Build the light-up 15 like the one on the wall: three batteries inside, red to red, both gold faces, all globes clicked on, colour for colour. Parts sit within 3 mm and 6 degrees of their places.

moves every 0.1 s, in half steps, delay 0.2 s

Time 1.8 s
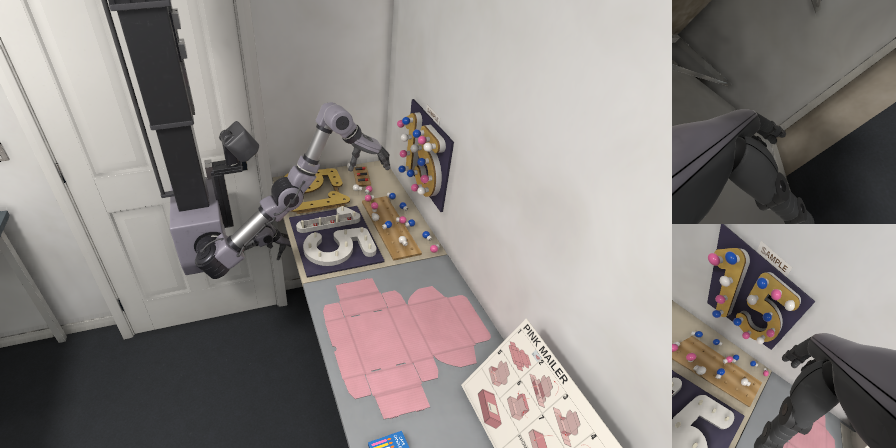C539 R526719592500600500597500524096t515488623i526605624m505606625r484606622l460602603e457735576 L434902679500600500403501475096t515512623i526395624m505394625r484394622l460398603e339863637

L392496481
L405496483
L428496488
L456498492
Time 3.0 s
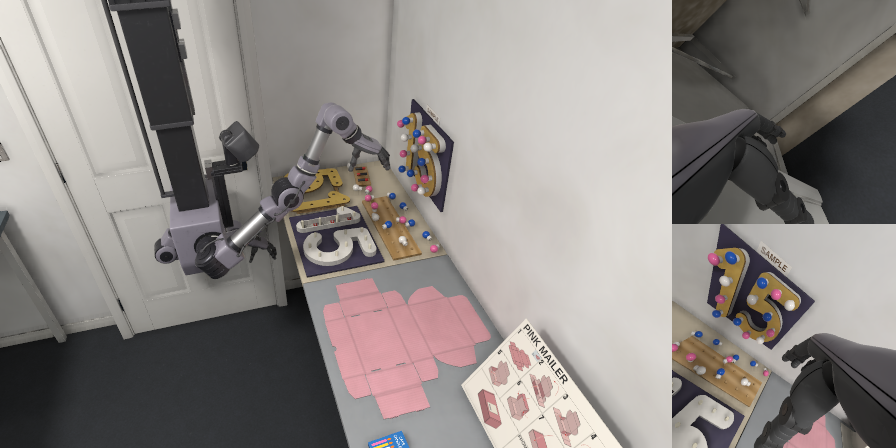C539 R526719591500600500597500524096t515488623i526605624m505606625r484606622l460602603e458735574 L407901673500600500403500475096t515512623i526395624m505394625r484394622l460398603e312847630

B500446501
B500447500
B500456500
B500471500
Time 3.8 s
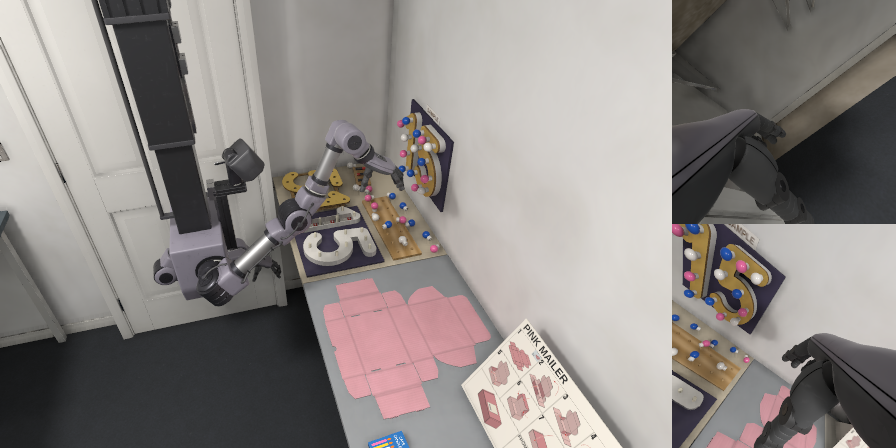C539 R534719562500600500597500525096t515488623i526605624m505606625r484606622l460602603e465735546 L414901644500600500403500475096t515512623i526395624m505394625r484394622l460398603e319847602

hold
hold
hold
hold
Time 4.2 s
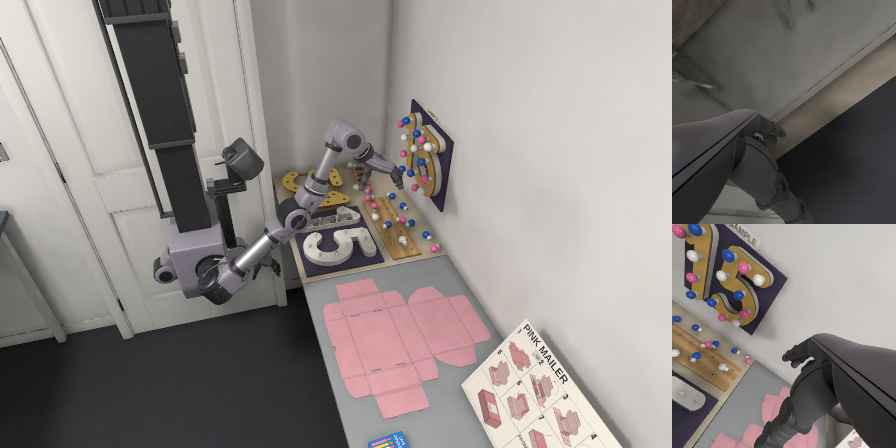C539 R534719563500600500597500525096t515488623i526605624m505606625r484606622l460602603e465735547 L414901644500600500403500475096t515512623i526395624m505394625r484394622l460398603e319847603

hold
R500494500e500494500 L500494498e500494500
R500484500e500484500 L500484498e500484500
R500472500e500474500 L500474500e500472500
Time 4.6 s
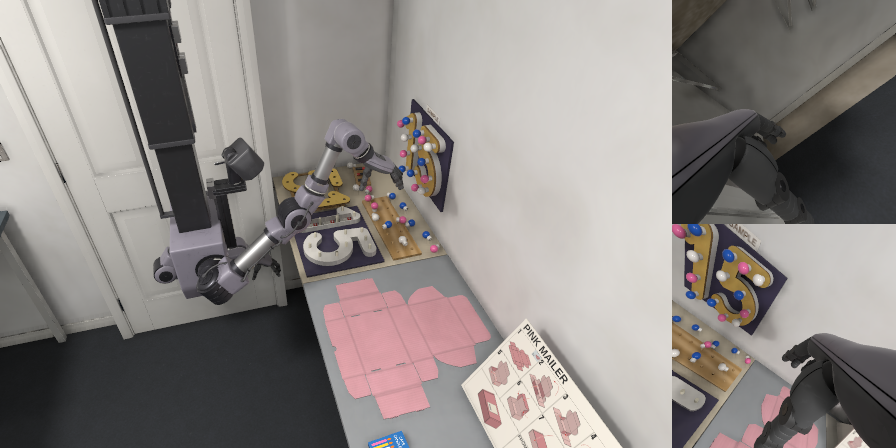C539 R534718563500600500597500525096t515488623i526605624m505606625r484606622l460602603e465735547 L414901645500600500403500475096t515512623i526395624m505394625r484394622l460398603e319847603

R500464500e502464500 L500464502e500462500
R500456500e498452498 L500456502e500458500
R502446500e487436494 L502446500e502458498
R500446500e487436496 L500446500e502456498
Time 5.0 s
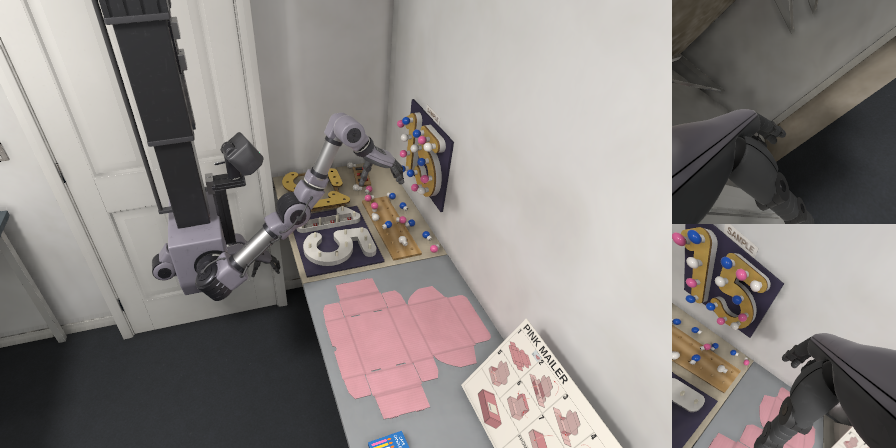C539 R533712563500600500597500525096t515488623i526605624m505606625r484606622l460602603e465730547 L414895645500600500403500475096t515512623i526395624m505394625r484394622l460398603e319842603

R500450500e494448499 L500452500e500456500
R500458500e502460502 L500460500e500456500
R500456500e502458500 L500456500e500454500
R500456500e500456500 L500456500e500456500
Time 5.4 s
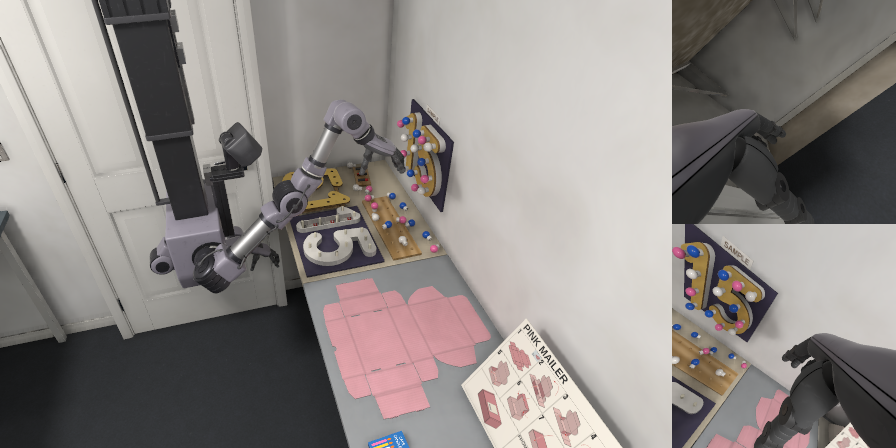C539 R534701563500600500597500525096t515488623i526605624m505606625r484606622l460602603e463716546 L414883645500600500403500475096t515512623i526395624m505394625r484394622l460398603e319831602

R500458500e500458500 L500458500e500458500
R500456500e498454498 L500456500e500458500
R500458500e500458500 L500458500e500456500
R500456500e498456500 L500458500e500456500
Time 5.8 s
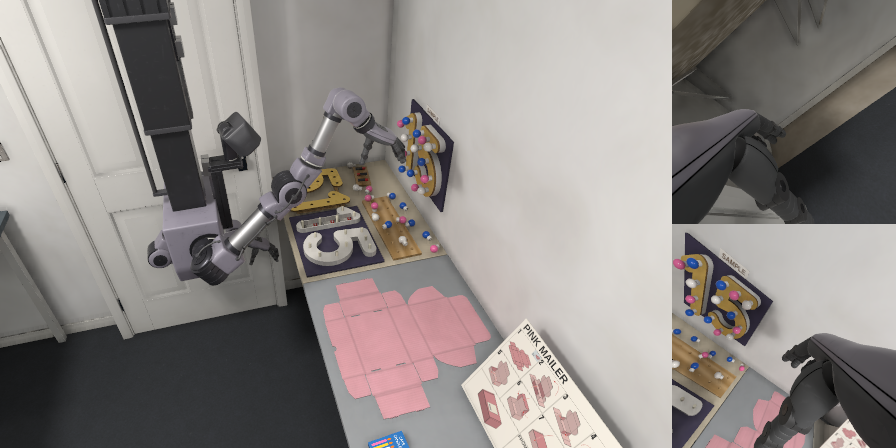C539 R533693563500600500597500525096t515488623i526605624m505606625r484606622l460602603e463709546 L414875645500600500403500475096t515512623i526395624m505394625r484394622l460398603e319825602

R500458500e502460502 L500458500e500456500
R500458500e500458500 L500458500e500456500
R500456500e500456500 L500456500e500456500
R500456500e500456500 L500456500e500456500
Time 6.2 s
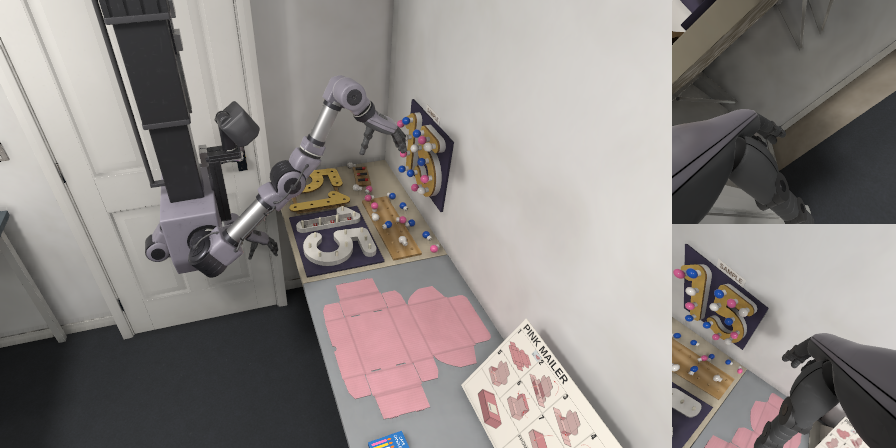C539 R534683563500600500597500525096t515488623i526605624m505606625r484606622l460602603e463698546 L414865645500600500403500475096t515512623i526395624m505394625r484394622l460398603e319814602

R502458500e502460500 L500458500e500456500
R502460500e502460500 L500460500e500456500
R500456500e500456500 L500456500e500456500
R500458500e500458500 L500458500e500456500
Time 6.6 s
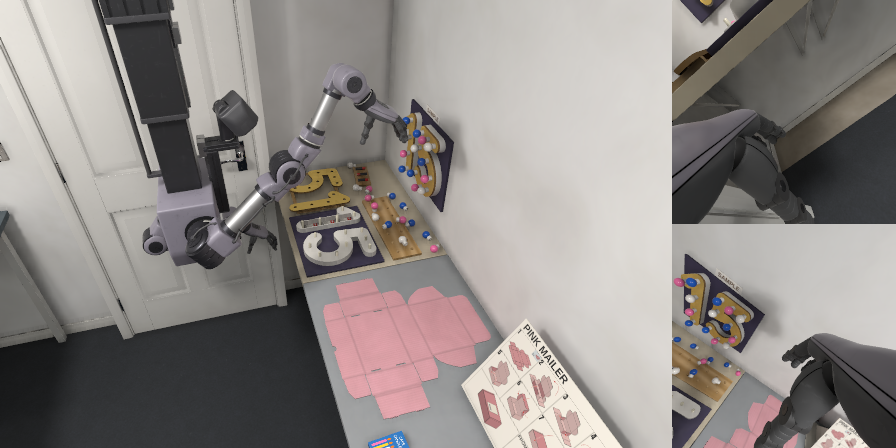C539 R534675563500600500597500525096t515488623i526605624m505606625r484606622l460602603e463691546 L414857645500600500403500475096t515512623i526395624m505394625r484394622l460398603e319807602

R500456500e500456500 L500456500e500456500
R500460500e507466503 L500462500e500456500
R500470500e517484506 L500470500e498458502
R500482500e513492506 L500482500e498470502
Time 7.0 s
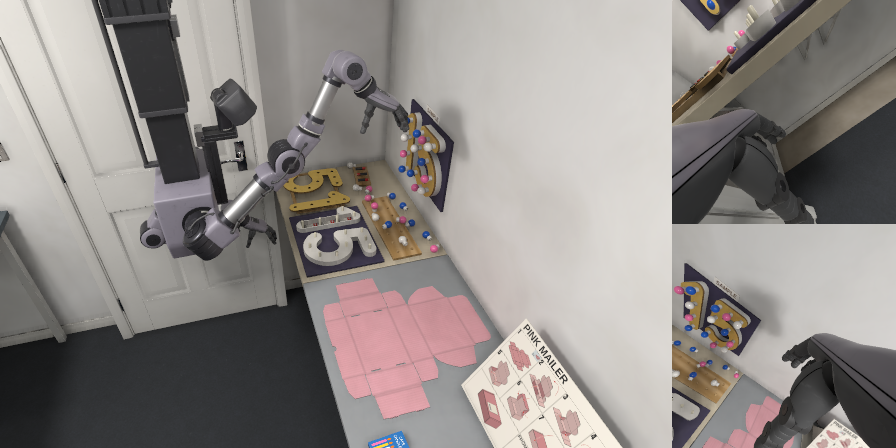C539 R534665563500600500597500525096t515488623i526605624m505606625r484606622l460602603e463681546 L414848645500600500403500475096t515512623i526395624m505394625r484394622l460398603e319796602

L500492500
hold
hold
hold
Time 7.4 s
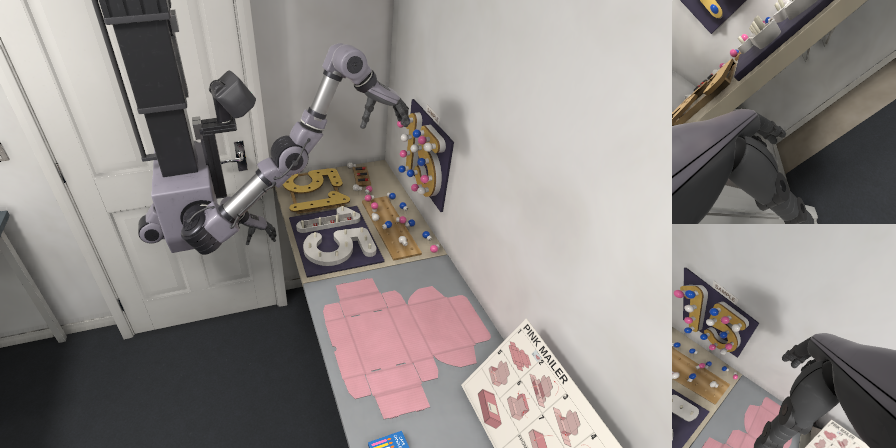C539 R534663563500600500597500525096t515488623i526605624m505606625r484606622l460602603e465680547 L414846645500600500403500475096t515512623i526395624m505394625r484394622l460398603e319792603

hold
R500498500 L500498500
R500494500e500494500 L500492500
R500484500e500486500 L500484500e500484500
R500474500e500474500 L500474500e500474500
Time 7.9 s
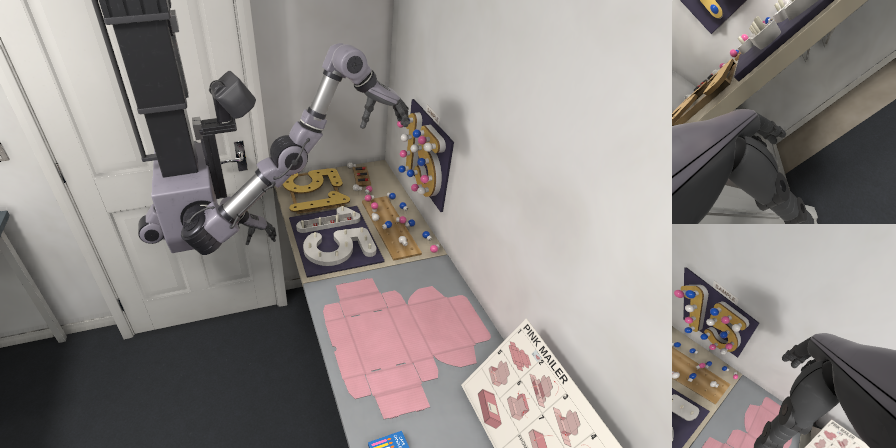C539 R534663563500600500597500525096t515488623i526605624m505606625r484606622l460602603e465679547 L414845644500600500403500475096t515512623i526395624m505394625r484394622l460398603e319792603

R500464500e500464500 L500466500e500464500
R500456500e498454498 L500456500e500458500
R500446500e489438495 L500446500e500454498
R500446500e485434494 L500446500e500456498
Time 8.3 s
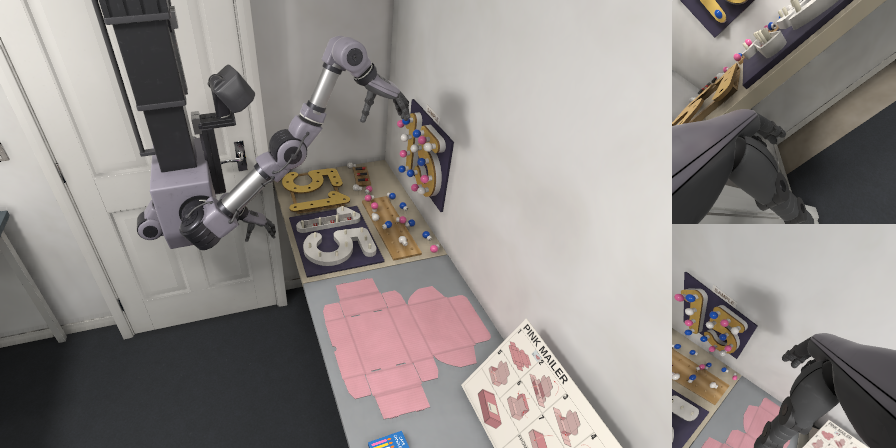C539 R534655563500600500597500525096t515488623i526605624m505606625r484606622l460602603e464672547 L414838644500600500403500475096t515512623i526395624m505394625r484394622l460398603e319785603

R500448500e490442497 L500450500e500456500
R500458500e500456500 L500458500e500458500
R500458500e504462501 L500458500e500458500
R500456500e502458500 L500458500e500456500
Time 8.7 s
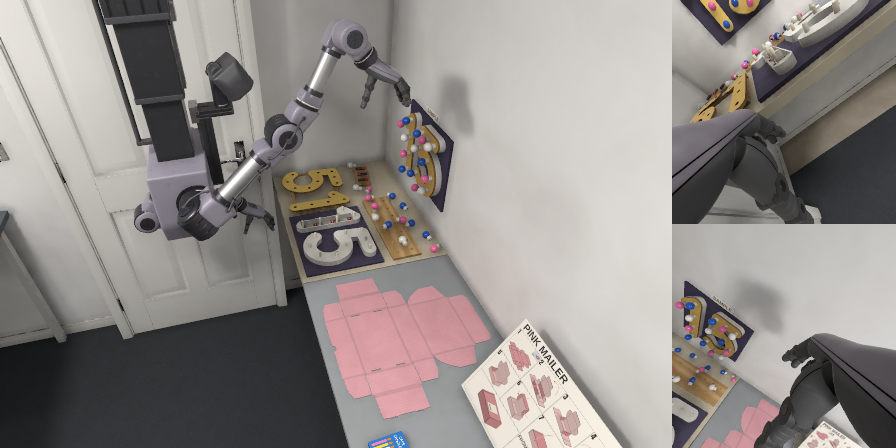C539 R534647563500600500597500525096t515488623i526605624m505606625r484606622l460602603e462662546 L414829644500600500403500475096t515512623i526395624m505394625r484394622l460398603e319778602

R500456500e498456500 L500456500e500456500
R500456500e500456500 L500456500e500456500
R500456500e500456500 L500456500e500456500
R500456500e498454500 L500456500e500456500
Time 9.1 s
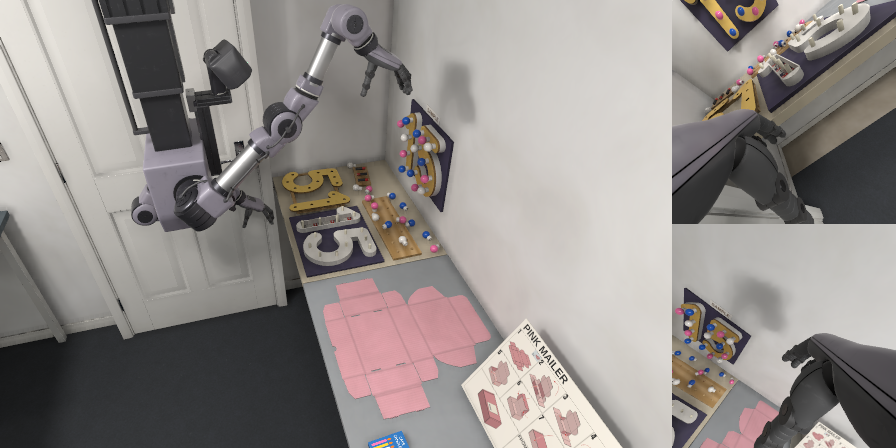C539 R533637563500600500597500525096t515488623i526605624m505606625r484606622l460602603e462653546 L414820645500600500403500475096t515512623i526395624m505394625r484394622l460398603e319769602

R500456500e500456500 L500456500e500456500
R500458500e502458500 L500458500e500456500
R500458500e500458500 L500458500e500458500
R500456500e498456500 L500456500e500458500
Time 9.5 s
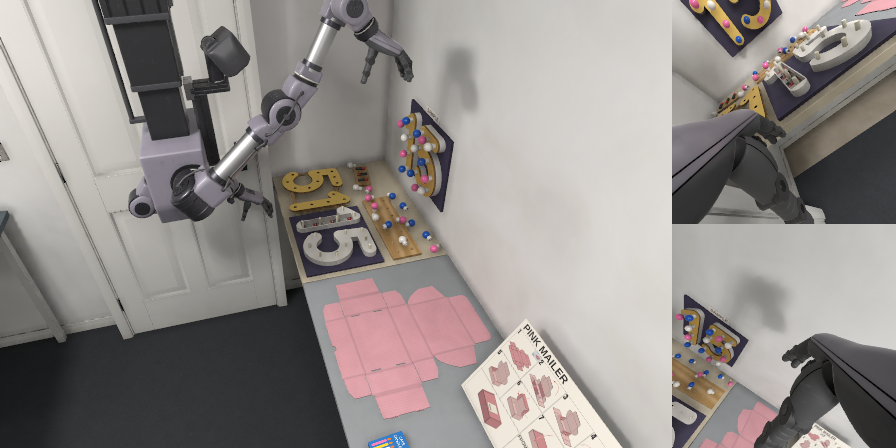C539 R534627563500600500597500525096t515488623i526605624m505606625r484606622l460602603e463642546 L414810644500600500403500475096t515512623i526395624m505394625r484394622l460398603e319758602

R500458500e502460500 L500458500e500458500
R500458500e500458500 L500458500e500456500
R500458500e500458500 L500460500e500458500
R500458500e500458500 L500460500e500458500
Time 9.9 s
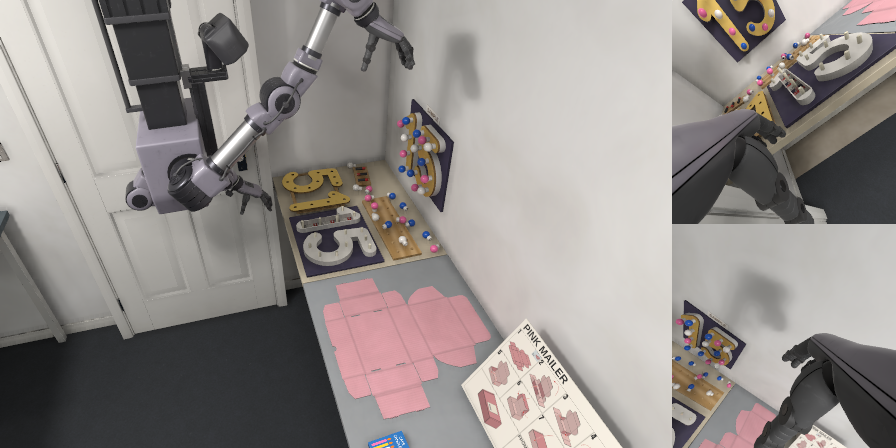C539 R534620563500600500597500525096t515488623i526605624m505606625r484606622l460602603e462635546 L414802644500600500403500475096t515512623i526395624m505394625r484394622l460398603e319751602

R500458500e502462502 L500458500e500456502
R500462500e508470503 L500462500e500456502
R500470500e517482506 L500468500e498456502
R500480500e513488504 L500478500e500468502
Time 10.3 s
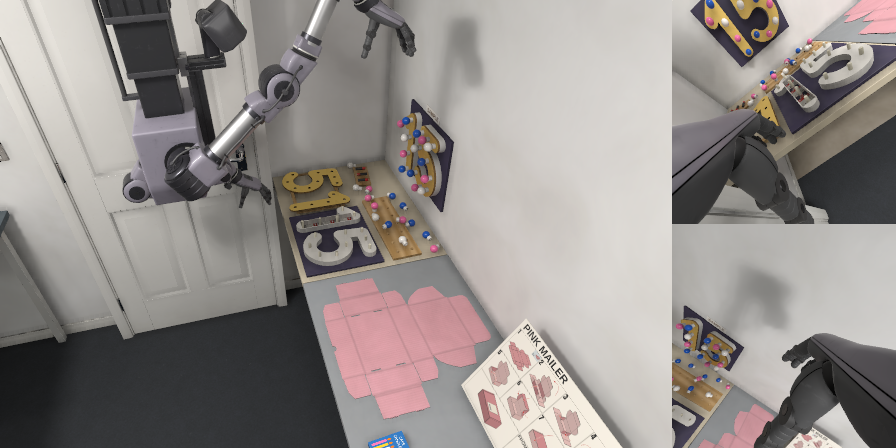C539 R533610563500600500597500525096t515488623i526605624m505606625r484606622l460602603e463625546 L414792644500600500403500475096t515512623i526395624m505394625r484394622l460398603e319740602

R502490500e504492501 Le500484502
R500498500
hold
hold
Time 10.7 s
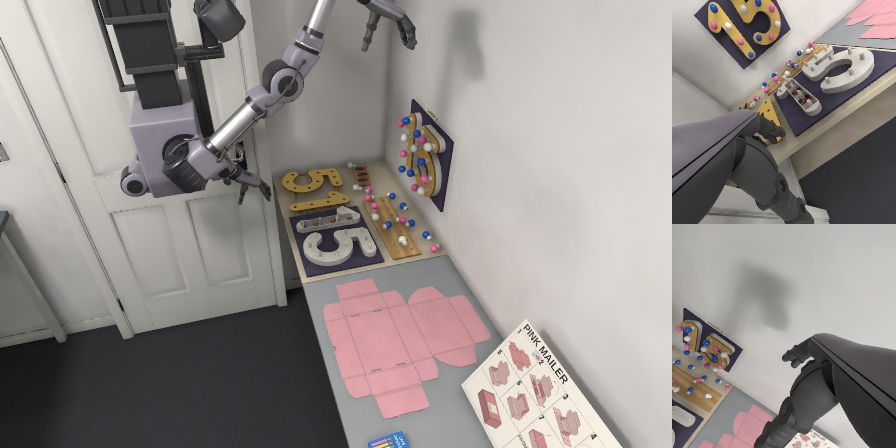C539 R534607563500600500597500525096t515488623i526605624m505606625r484606622l460602603e465624547 L414790644500600500403500475096t515512623i526395624m505394625r484394622l460398603e319736603

hold
R514520500 L514490516502502502500
R532544499502500500500 L531480534506504501500
R550570499504500501500 L550470556512508502500
R560584498504500501500 L559466562515510504500
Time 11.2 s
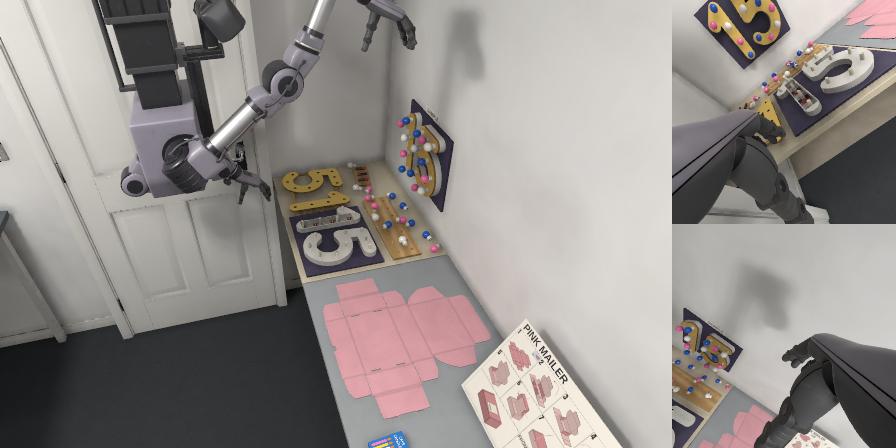C539 R535610563500600500597500525096t515488623i526605624m505606625r484606622l460602603e468628547 L415789646499600501403500476096t515512623i526395624m505394625r484394622l460398603e321739608

R564594495504500501500 L554468557513508504500
R564596495504500501500 L541474545510506503500
R559596492504502501500 L519488522
R555600488
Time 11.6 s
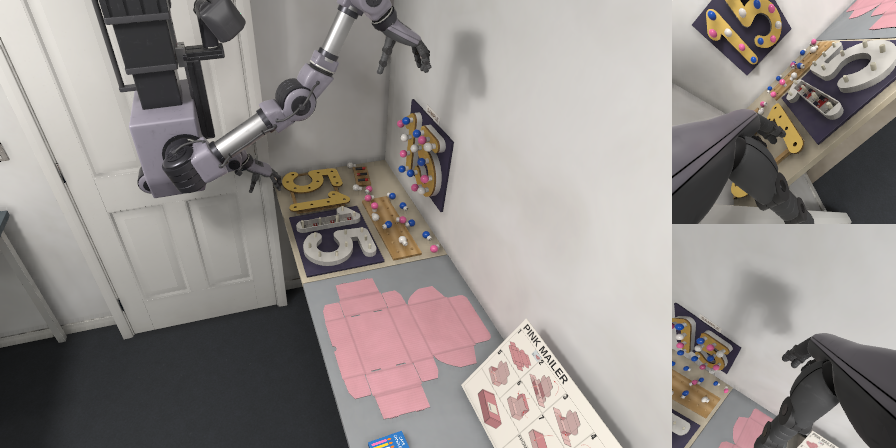C539 R546625563499600503597500525096t515488623i526605624m505606625r484606622l460602603e474639547 L426783657498600509402500481096t515512623i526395624m505394625r484394622l460398603e328746622

R550606483502502502500
R542608482502502502500 L500500500
R531606477502504500500
R520610473502504500500
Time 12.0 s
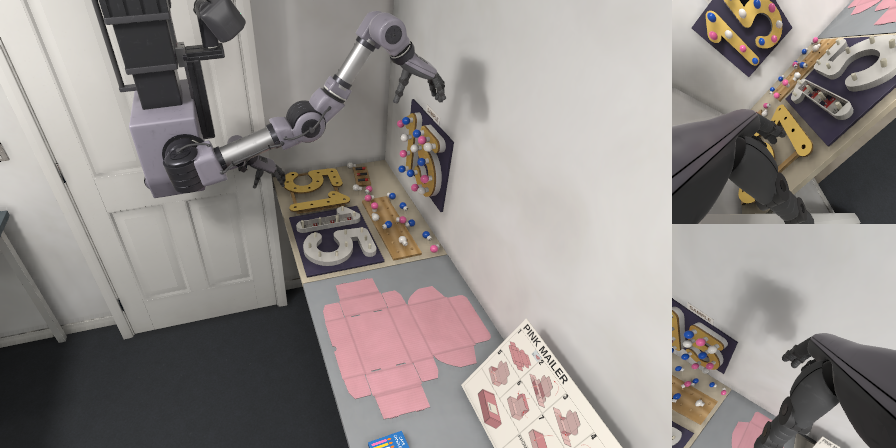C539 R558648560498600505597501524096t515488623i526605624m505606625r484606622l460602603e480659544 L428782660497599512402500482096t515512623i526395624m505394625r484394622l460398603e330747626

R508612469500504500500
R493608467
R481604462498502498500
R468604460498504498500
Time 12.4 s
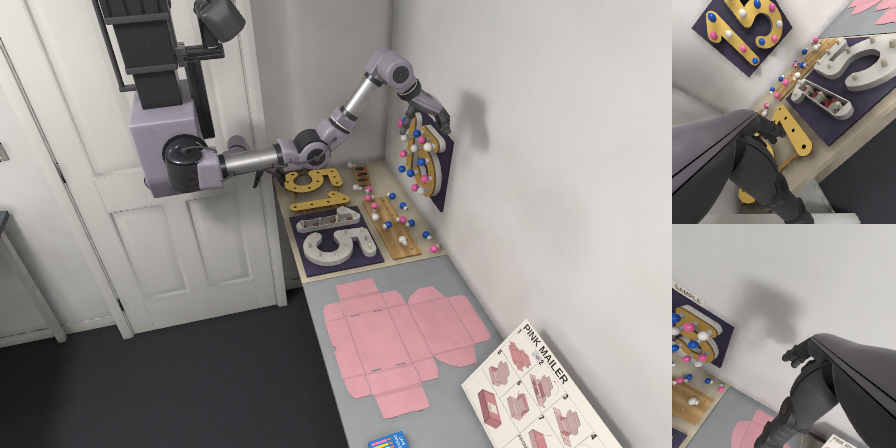C539 R562671554498600506598501521096t515488623i526605624m505606625r484606622l460602603e482681541 L428782660497599512402500482096t515512623i526395624m505394625r484394622l460398603e330747626

R456600460496504501500
R450594461496502501500
R442590460494500501500
R436588461494500501500
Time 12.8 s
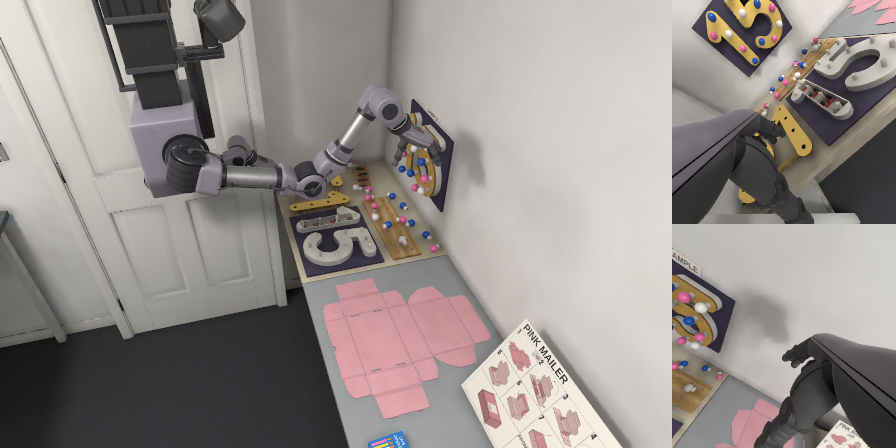C539 R556689547500600505598499519096t515488623i526605624m505606625r484606622l460602603e478700538 L428782660497599512402500482096t515512623i526395624m505394625r484394622l460398603e330747626

R432586461494500501500
R430582461496500499500
R426578464496498499500
R424578464494498501500
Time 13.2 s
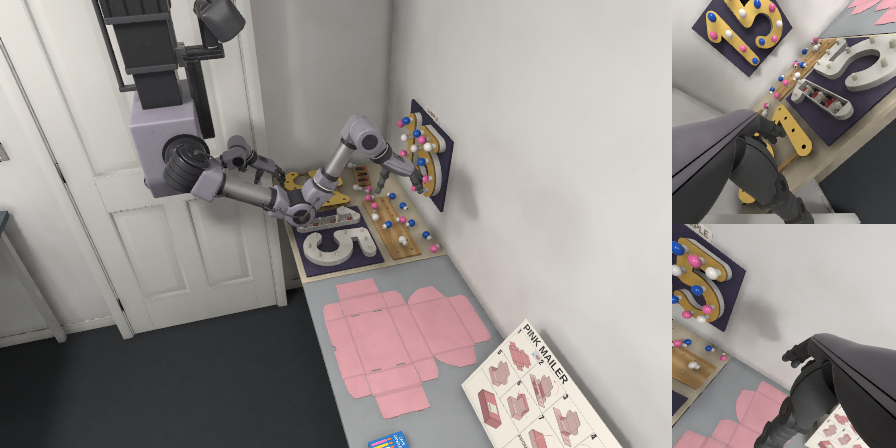C539 R541710538501600500598499519096t515488623i526605624m505606625r484606622l460602603e465726532 L428782660497599512402500482096t515512623i526395624m505394625r484394622l460398603e330747626

R423576466494498501500
R419578467494498501500
R419576467496498501500
R419574469496496501500
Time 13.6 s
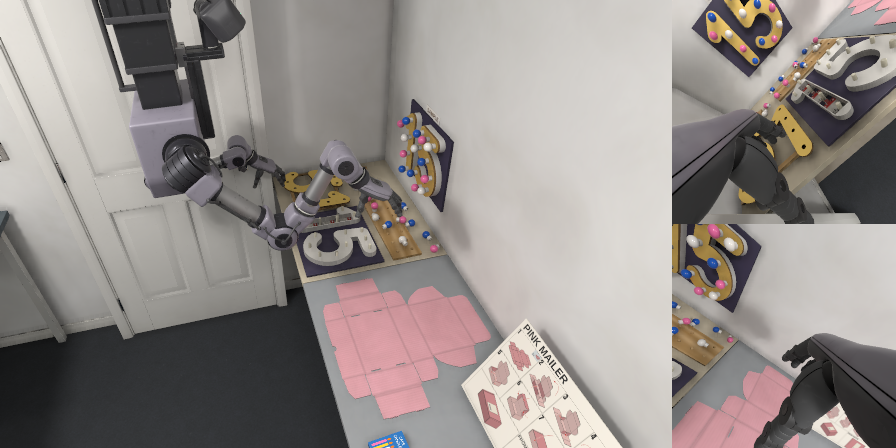C539 R525726531502600497598499520096t515488623i526605624m505606625r484606622l460602603e449742525 L428781660498599512402500482096t515512623i526395624m505394625r484394622l460398603e330747626

R419574471496496501500
R417574473496496501500
R417574473496496501500
R417574473496494501500
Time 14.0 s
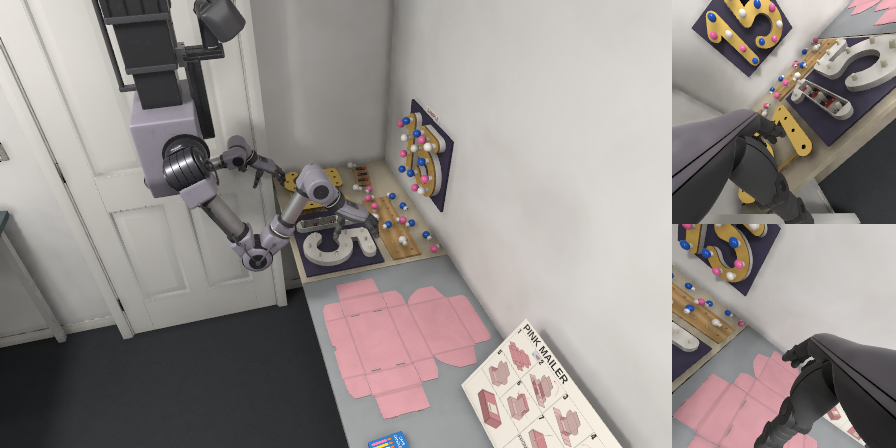C539 R508741525502600494597499522096t515488623i526605624m505606625r484606622l460602603e427753516 L428782660497599512402500482096t515512623i526395624m505394625r484394622l460398603e330747626

R415578474496494501500
R418578475496494501500
R418580477
R418580479498494500500
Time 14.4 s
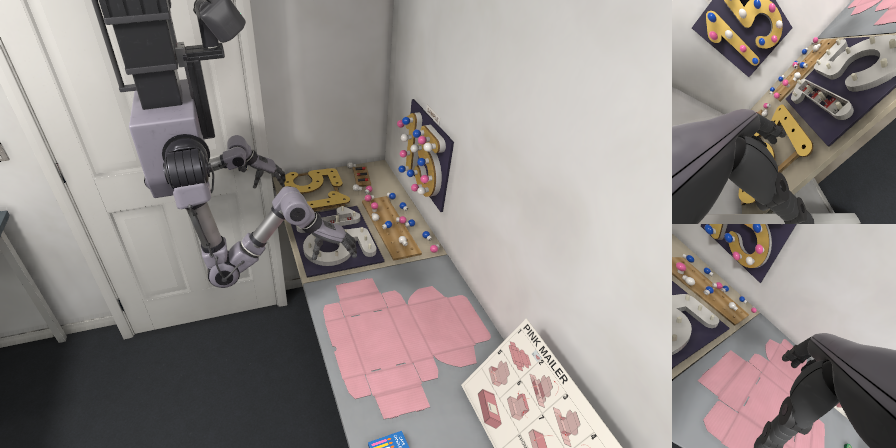C539 R491757519503600491596500526096t515488623i526605624m505606625r484606622l460602603e400757506 L428782660497599511402500482096t515512623i526395624m505394625r484394622l460398603e330747626

R420580479498494500500
R425578480498494500500
R437566485498496500500
R454550490500496500500
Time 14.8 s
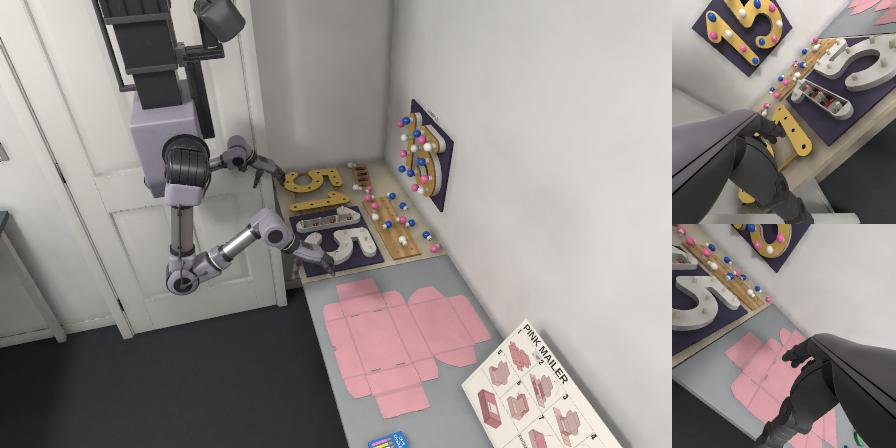C539 R476771516503599489596500530096t515488623i526605624m505606625r484606622l460602603e379753499 L428782660497599512402500482096t515512623i526395624m505394625r484394622l460398603e330747626

R477526495
hold
hold
hold
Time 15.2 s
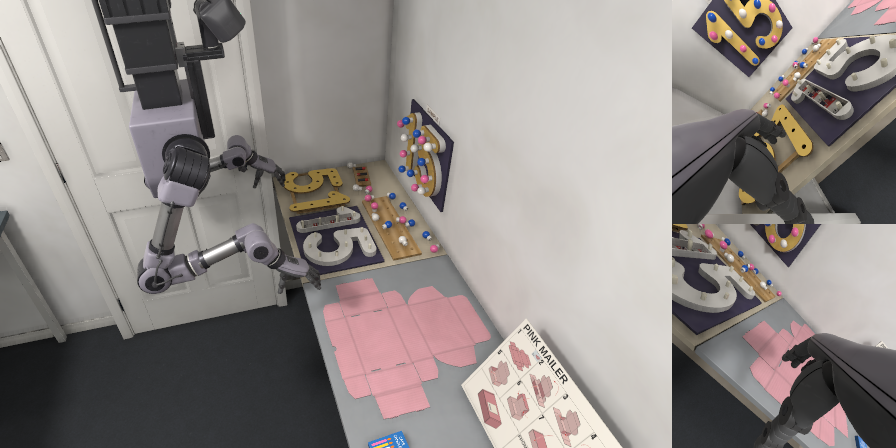C539 R466782513503599489595500532096t515488623i526605624m505606625r484606622l460602603e364747495 L428782660497599512402500482096t515512623i526395624m505394625r484394622l460398603e330747626

R500500500
hold
B502500499
B509497496
